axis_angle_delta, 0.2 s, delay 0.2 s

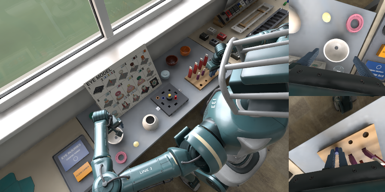R 332 -314 41, 0 0 -100, 25 97 0, 12. L 412 410 90, 0 0 -100, -2 100 0, 110. Base. Camera 15 417 970, 45 -27 -85, -63 -77 -9

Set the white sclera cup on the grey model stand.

right position: 0.0 0.0 0.3; gripper: 0.0
left position: 0.1 0.0 -0.3
base: 0.0 0.0 0.0
